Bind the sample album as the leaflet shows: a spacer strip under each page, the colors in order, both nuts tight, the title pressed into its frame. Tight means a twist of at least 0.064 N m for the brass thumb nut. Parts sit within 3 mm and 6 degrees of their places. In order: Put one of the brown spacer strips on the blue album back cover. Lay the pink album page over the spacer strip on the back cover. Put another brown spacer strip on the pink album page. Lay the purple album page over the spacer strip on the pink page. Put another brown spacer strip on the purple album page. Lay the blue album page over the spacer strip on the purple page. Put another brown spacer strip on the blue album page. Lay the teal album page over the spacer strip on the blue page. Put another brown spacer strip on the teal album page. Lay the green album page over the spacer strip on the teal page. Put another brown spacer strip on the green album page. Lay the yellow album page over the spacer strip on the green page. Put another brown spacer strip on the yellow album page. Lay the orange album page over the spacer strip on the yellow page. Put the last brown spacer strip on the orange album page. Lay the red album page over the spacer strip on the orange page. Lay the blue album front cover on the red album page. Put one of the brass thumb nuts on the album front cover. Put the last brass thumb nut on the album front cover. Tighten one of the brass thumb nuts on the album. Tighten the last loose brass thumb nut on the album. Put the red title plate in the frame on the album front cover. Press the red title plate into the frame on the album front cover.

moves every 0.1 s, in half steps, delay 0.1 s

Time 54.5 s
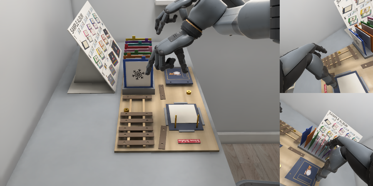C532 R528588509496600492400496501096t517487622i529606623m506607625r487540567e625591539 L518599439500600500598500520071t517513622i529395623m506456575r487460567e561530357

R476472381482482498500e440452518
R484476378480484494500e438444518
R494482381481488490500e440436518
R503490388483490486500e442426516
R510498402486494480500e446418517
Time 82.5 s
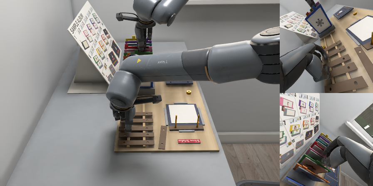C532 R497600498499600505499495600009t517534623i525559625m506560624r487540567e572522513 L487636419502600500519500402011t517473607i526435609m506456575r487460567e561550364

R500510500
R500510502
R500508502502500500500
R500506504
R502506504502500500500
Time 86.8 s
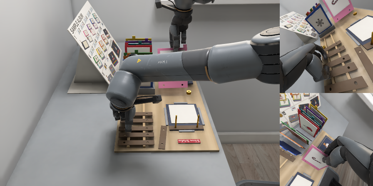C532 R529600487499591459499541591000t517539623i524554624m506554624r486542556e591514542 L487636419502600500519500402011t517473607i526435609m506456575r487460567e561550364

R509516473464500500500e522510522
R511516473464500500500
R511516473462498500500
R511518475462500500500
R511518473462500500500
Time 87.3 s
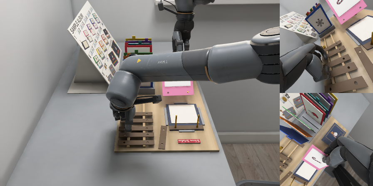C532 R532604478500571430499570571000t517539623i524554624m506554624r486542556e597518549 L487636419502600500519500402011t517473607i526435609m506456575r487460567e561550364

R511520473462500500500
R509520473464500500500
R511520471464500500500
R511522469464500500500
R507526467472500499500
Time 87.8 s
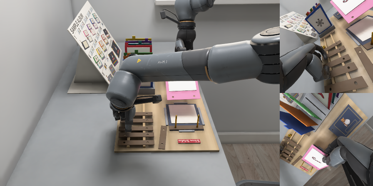C532 R535608469501543410499590543000t517539623i524554624m506554624r486542556e601526553 L487636419502600500519500402011t517473607i526435609m506456575r487460567e561550364

R506532462482500500500
R502534460490500501500
R502532464e478518484
R502518478e481504488
hold
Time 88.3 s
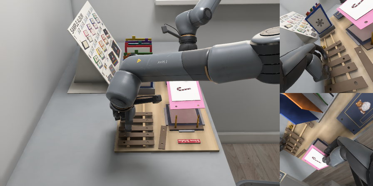C532 R536616459501528404499596528000t517539623i524554624m506554624r486542556e597534551 L487636419502600500519500402011t517473607i526435609m506456575r487460567e561550364

hold
hold
hold
hold
hold
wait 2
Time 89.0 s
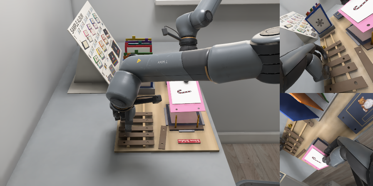C532 R536617459501528404499596528000t517539623i524554624m506554624r486542556e596534550 L487636419502600500519500402011t517473607i526435609m506456575r487460567e561550364

R500500498 L500502500
R499502492 L500506498
R499502488502500502500 L500510498
R501502488 L500512498500500502500
R501502488 L500508498
R503502490500500502500
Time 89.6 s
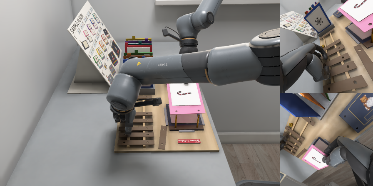C532 R536617456500529404498596529000t517539623i524554624m506554624r486542556e595534549 L487639419501600500519500402011t517473607i526435609m506456575r487460567e561552365

R501500490 L500500500
R501502488502500502500
R501502490502500502500
R500504496
R500506500
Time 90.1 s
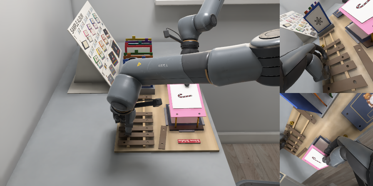C532 R536618454500530405496595530000t517539623i524554624m506554624r486542556e594534548 L487639419501600500519500402011t517473607i526435609m506456575r487460567e561552365

R500506502
R500504502
R502502500
R504502500
R502502498
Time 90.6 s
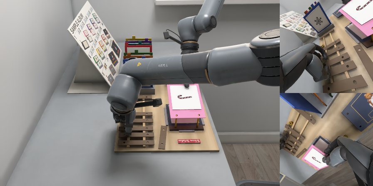C532 R536619454500530405496595530000t517539623i524554624m506554624r486542556e593535548 L487639419501600500519500402011t517473607i526435609m506456575r487460567e561552365

R500502498
R498502500
hold
R500502502
R502504502
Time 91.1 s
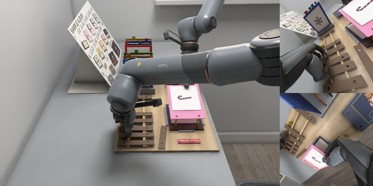C532 R536620454500530405496595530000t517539623i524554624m506554624r486542556e593535548 L487639419501600500519500402011t517473607i526435609m506456575r487460567e561552365

R502504500t503516495i499489496r500501500
R500504498 L500502500
R500504498 L500504500
R500504500 L500506500
R500502500
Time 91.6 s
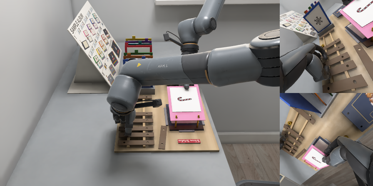C532 R536621454500530405496595530000t517538623i524554625m506554624r486543556e593536547 L487639419501600500519500402011t517473607i526435609m506456575r487460567e561552365

L502502500
L502502500
L500504500
L500504500
hold
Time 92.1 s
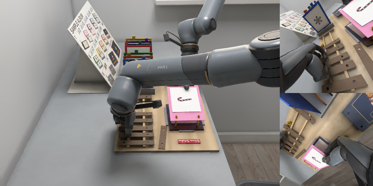C532 R536621454500530405496595530000t517538623i524554625m506554624r486543556e593536547 L487640419501600500519500402011t517473607i526435609m506456575r487460567e561553366

L500504500t500500501
L500506500
L500500500
hold
hold
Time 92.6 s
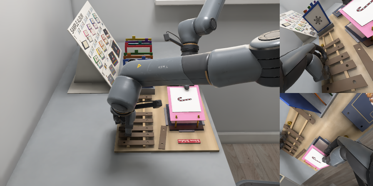C532 R536621454500530405496595530000t517538623i524554625m506554624r486543556e593536547 L487640419501600500519499402011t517473608i526435609m506456575r487460567e561553366

hold
Lt500500501
hold
Lt500497500i500503500
Lt500495500i499505500
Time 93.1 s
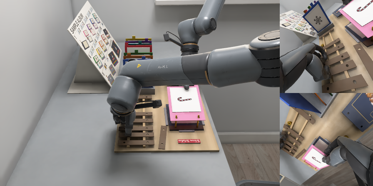C532 R536621454500530405496595530000t517538623i524554625m506554624r486543556e593536547 L487640419501600500519500402011t517473608i526435609m506456575r487460567e561553366

hold
Li500505500
Lt500503500i500501500
Lt501501499i500502499m500500499r500500499
Lt501498498i500503498m500500497r500500497
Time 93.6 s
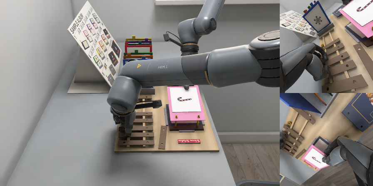C532 R536621454500530405496595530000t517538623i524554625m506554624r486543556e593536547 L487640419501600500519500402005t517470608i525440609m506456575r487460567e561553366

Lt501496498i500504498
Rt502517493m500494497 Lt500496499m500500497r500500497
L502502500m500500497r500500497
Li500505498m500500497
Lm500500497r500500497
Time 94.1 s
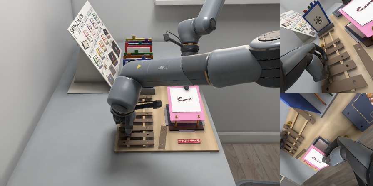C532 R536621454500530405496595530000t517539623i524554625m506554624r486543556e593536547 L487640419501600500519500402006t517470607i525440609m506456571r487459562e561553366

Lm500500497r500500497
hold
Lm500500497r500499498
hold
hold
R500510500 L500498498t501495498m500499499r500499499
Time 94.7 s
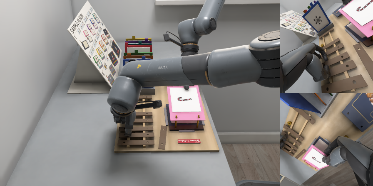C532 R536621454500530405496595530000t517539623i524554625m506554624r486543556e593536547 L487640419501600500519500402006t517470607i525440609m506456566r487459558e561553366

R500522500 L500494498t501491497i499508496
R500528500 L500486500t502489496i499510495m500499499
R500524500t502513496i499492497m500495498 L500478502t502488495i499511494
R502514502t501504499i500497499m500498499 L500462500m500500499r500499499
Rt500499500i500501500m500501500 L502448500
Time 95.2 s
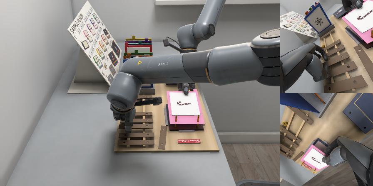C532 R536626454500530405497595530000t517538623i524554625m506555624r486543556e592539546 L487637419501600500519500402006t517470608i525440609m506455564r487458557e561551364

R500500500t500499500i500501500 L518438502
R500498502t500498500i500502500m500502500 L542442504e511444447
R502496504t500498500i500502500m500502500 L567462509e518446441
R501496508t500494500i501507500m500506500r500499502 L589488513e526454440
R500496516t500495500r500499505 L599500514e525460448
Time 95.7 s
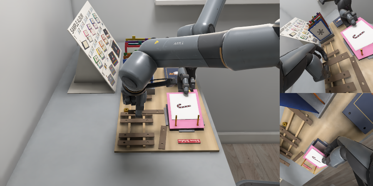C532 R536626455500530405496595530005t517535624i524557625m506557624r486543556e592539547 L498624421501600500519499402006t517470608i525440609m506455564r486457557e563539352

R499492526t500497500r500499505 L599498514e524460458
R501492530t500499500i500501500m500502500r500499505 L599500514500500498500e521460468
R501486528t500503500i500497500m500498500r500498506 L595502514e519464476
R500468522t500505499i500496499m500498499 L575512512e511476487
R498448516502500500500t500502500i500497500m500498500 L550520507
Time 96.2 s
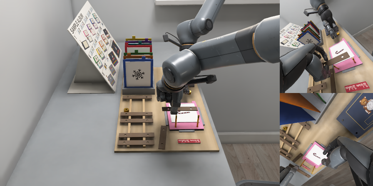C532 R536623461500530405497595530013t517532624i525561625m506561625r487541564e596538550 L523624424501600500520500402006t517470608i525440609m506455564r486457557e570528342

R494438521512500499500 L522516502
R487434533524500498500r500500501 L506506501
R484446539532500499500 L502502500500500498500
R484460539534500499500
R482468536534500499500e493460489
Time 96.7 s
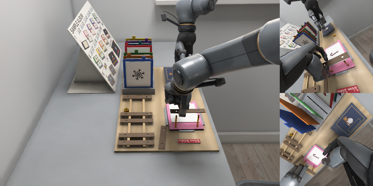C532 R534609470499547412497588547010t517534624i525559625m506560624r487540567e600526552 L528627425502600500520500402006t517470608i525440609m506455564r486457557e570527341

R482470536536500500500
R482470536536500498500
R482470536536500498500
R480470536536500500500
R482472536536500500500
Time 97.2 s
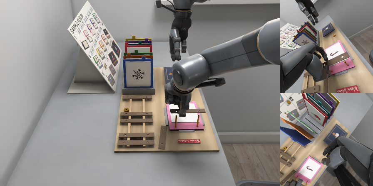C532 R529601481499573432497568573010t517534624i525559625m506560624r487540567e597518549 L528627425502600500520499402006t517470608i525440609m506455564r486457557e570527341

R482472536536500500500
R480472538536500500500
R476474540536502500500e477478472
R474476542536502500500
R467478547536500500500
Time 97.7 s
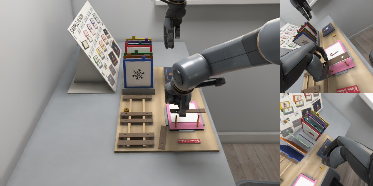C532 R523594492498592460498540592010t517534624i525559625m506560624r487540567e593512543 L528627425502600500520499402006t517470608i525440609m506455564r486457557e570527341

R460484554536500498500
R450490561536500500500
R441492566534500499500
R435496570532500499500e466510460
R435502568530500501500e466514458
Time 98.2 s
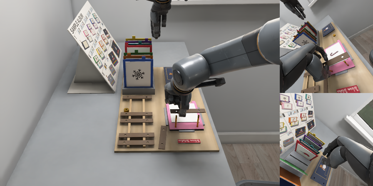C532 R510591510500600491499509600010t517534624i525559625m506560624r487540567e585511535 L528627425502600500520499402006t517470608i525440609m506455564r486457557e570527341

R451516551524500502500
R471528531516500502500 L500498500
R488522515
R497508506
hold
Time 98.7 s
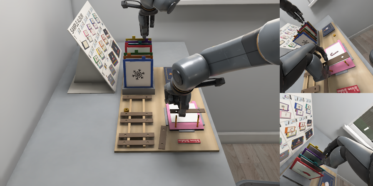C532 R500595520499600507499493600010t517534624i525559625m506560624r487540567e579516527 L528627425502600500520499402006t517470608i525440609m506455564r486457557e570527341

hold
hold
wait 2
R500502500 L500500498500500502500
R500506498 L501502494500500504500
R500510498 L501502492499500506500
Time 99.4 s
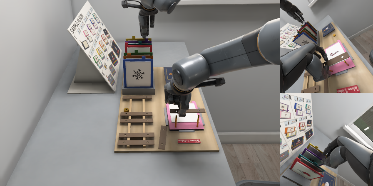C532 R500595520499600507499493600010t517534624i525559625m506560624r487540567e579516527 L528627425502600500520500402006t517470608i525440609m506455564r486457557e570527341

R500512498 L501502492501500506500
R502512500 L499502492501500506500
R502512500 L499504490499502506500
R502512500 L501502494499502506500
R500510500 L502504500
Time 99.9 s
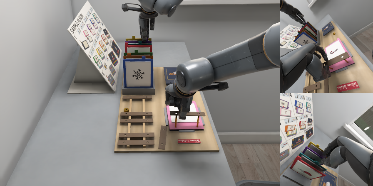C532 R500598520499600507499493600010t517534624i525559625m506560624r487540567e578518527 L527628423496600500519501402006t517470608i525440609m506455564r486457557e572526339

R500510500 L500504502
R500510500 L498504500
R500510500 L498502498
R500510500500502500500 L500502496
R502510502
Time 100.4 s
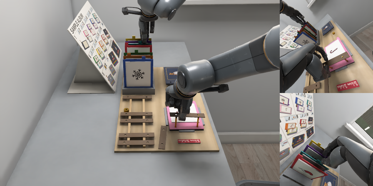C532 R500601520499600507498493600010t517534624i525559625m506560624r487540567e578519527 L527628423495600500519501402006t517470608i525440609m506455564r486457557e572527339

R502508502 L502502498
R500508502502500500500 L504502500
R500508504 L504502502
R500508504502500500500 L502502502
R500506504504500500500 L500502504
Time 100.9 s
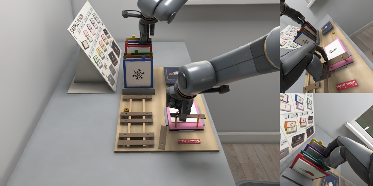C532 R500603520499600507499493600010t517534624i525559625m506560624r487540567e577521526 L528629422495600500519501402006t517470608i525440609m506455564r486457557e572527339

R502506502 L498502502
R502506502 L496500500
R500506500t500505500i499494499m500495500 L496500498
L498502496
Ri499494500m500495500 L502502496
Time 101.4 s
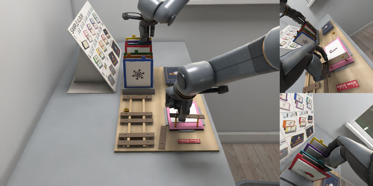C532 R500605521499600509499491600008t517535624i525559625m506559625r487540567e577522526 L527629422495600500519501402006t517470608i525440609m506455564r486457557e571528339

Rt500500499i500499500m500495500 L504502496
Rt501505498i500498499m500498499 L504502498
Rt501512496i500495497m500496497r500500497 L502502502
Rt502519494i499492497m500494496 L500504502500500498500
Rt502519493m500493496r500500497 L498506500501500494500e491494513
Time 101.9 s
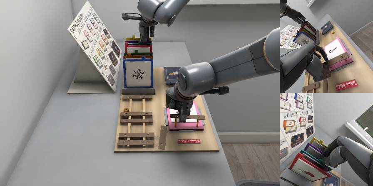C532 R500605521499600509499491600001t517537623i524555624m506555624r487540567e577522526 L528630422495600500519501402006t517470608i525440609m506455564r486457557e572528339

Rt502517494i499491497r500500497 L498506500499500492500
Ri499491496r500500497 L498506502499500490500
Rr500500497 L500506500501500492500
Rr500500497 L500502500
hold
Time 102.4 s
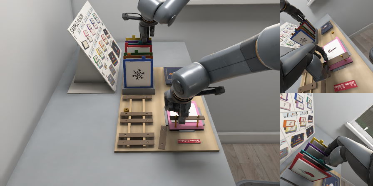C532 R500605521499600509499491600000t516539623i524555624m506555624r487540561e577522526 L528632422502600500519500402006t517470608i525440609m506455564r486457557e570529341

Rr500501497
L500500500
R500486500 Lt502494498i500506498
R500464500r500501499 Lt500501500i500501500
R510448499e513464509 Li500499500
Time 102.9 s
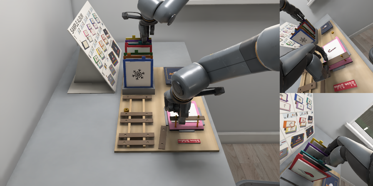C532 R500603521499600509499491600000t516539623i524555624m506555624r487541558e577522526 L528632422502600500519500402006t517470608i525440609m506455564r486457557e570529341

R528450501 Lt500502500i500498500
R554464501t503516494r500501499 L502496500t500503500i500497500
R582482500500500498500 L502492500t500503500i501495500m500501504r500501503
R601498496498500498500 L500486500m500500506r500501505
R605504492494500499500e555474550 L500482502t500501500m500500506r500501505
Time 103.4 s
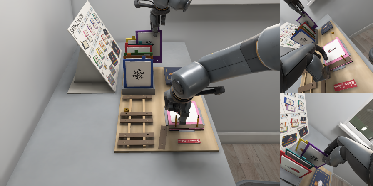C532 R514594521499600509499491600000t517539623i524555624m506555624r486543557e585512534 L528631422502600500519500402010t517473608i525437609m506456566r486457558e570529341

R586506481484500498500 L490480499t500499500m500500506r500501505
R552510463472502497500 L475480493t500499500m500500505r500501505
R525514452464502498500 L449492485r500501504
R513516451462500498500 L422508480m500500502r500501503e486530517
R509516453462500498500 L408520477
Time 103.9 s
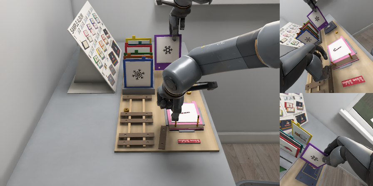C532 R531597512499599487499513599000t517539623i524555624m506555624r486543556e596509544 L520627420502600500519500402011t517473608i526435609m506456574r487459565e571529340

R509516453462500500500 L402522476m500500501
R511516451462500500500 L404522476
R511514453462500500500 L404518476500498502500
R511514451462500500500 L416522477
R511516451462500500500 L436526481
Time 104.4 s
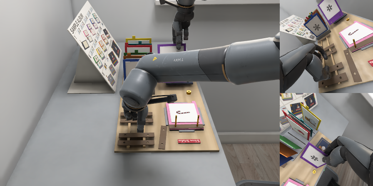C532 R533601498499589454499546589000t517539623i524555624m506555624r486543556e600512549 L494633414502600500519500402011t517473608i526435609m506456575r487460566e565544351

R511516453462500500500 L461522488
R511516453462500500500
R511516451464500502500 L496500500
R513518451464500502500e505518507
R511518451462500500500e505516507 Le498492500
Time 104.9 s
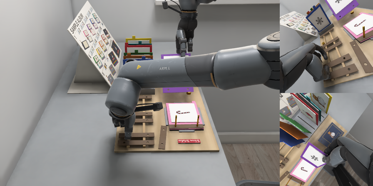C532 R536605483499568426499574568000t517539623i524555624m506555624r486543556e603517552 L487637412502600500519500402011t517473608i526435609m506456575r487460566e562551360

R509518451462500500500
R509520451462502500500
R511522449464502500500
R511524449470500501500
R507528450478500500500
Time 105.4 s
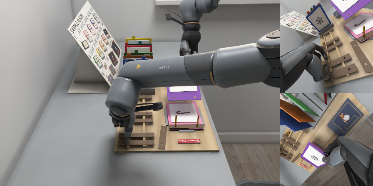C532 R539609468499539408500592539000t517539623i524555624m506555624r486543556e603523553 L487637412501600500519500402011t517473608i526435609m506456575r487460566e562550360

R504532456486500501500
R502532460
R501524470498500500500
R501512486
hold
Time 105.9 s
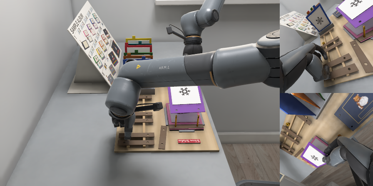C532 R540616458500530405500595530000t517539623i524555624m506555624r486543556e597530551 L487637412501600500519500402011t517473608i526435609m506456575r487460566e562550360

hold
hold
hold
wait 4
R500500500498500502500 L500502498
R500502502496500504500 L500506498
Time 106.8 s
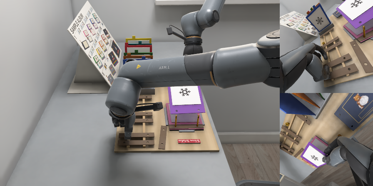C532 R540616458499531405500595531000t517539623i524555624m506555624r486543556e597531550 L487637412501600500519500402011t517473608i526435609m506456575r487460566e562550360

R500502502496500504500 L500510498500498500500
R500502502493502505500 L500510498
R500502500 L502508498500498500500
R501502494
R501502490t502516494i499490496m500494497
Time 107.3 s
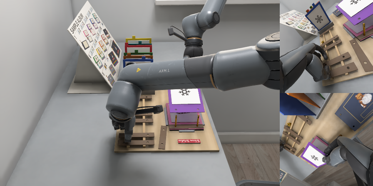C532 R540617458498526404497596526000t517539623i524555624m506555624r486543556e598532551 L487639411501600500521500402011t517473608i526435609m506456575r487460566e562551360

R501502488e491496493
R501502488e491496493
R499502490e491500493
R501502490e494502495
R499500488e491502493
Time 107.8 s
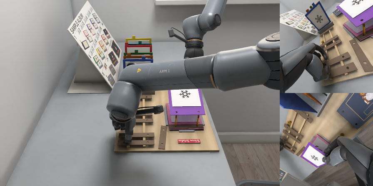C532 R540617455498526404497596526000t517539623i524555624m506555624r486543556e596532550 L487639411501600500521500402011t517473608i526435609m506456575r487460566e562551360

R501502490e494502495
R500504496e496504498
R502506500e500504500 L500500500
R500506500e496504498
R502506500e500504500
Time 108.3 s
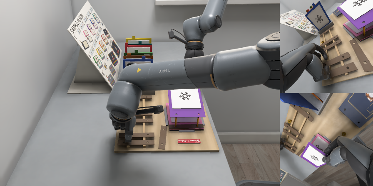C532 R540618454498526404497596526000t517539623i524555624m506555624r486543556e595532549 L487639411501600500521500402011t517473608i526435609m506456575r487460566e562551360

R502502502
R502502502
R502502500
R502502498
R498502498
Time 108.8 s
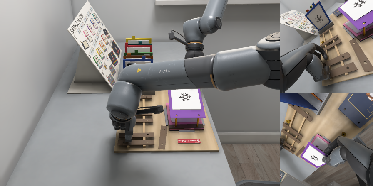C532 R540619454498526404497596526000t517539623i524555624m506555624r486543556e595533549 L487639411501600500521500402011t517473608i526435609m506456575r487460566e562551361

R498502500
R500502502
R500502502
R502504500
R502504500
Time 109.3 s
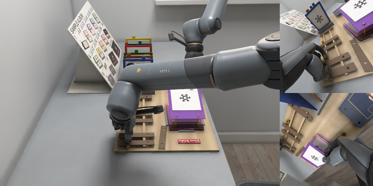C532 R540620454498526404497596526000t517539623i524555624m506555624r486543556e595534549 L487639411501600500521500402011t517473608i526435609m506456575r487460566e562551361

R500504498 L500504500
R498504498 L500506500
hold
L500502500
L502502500
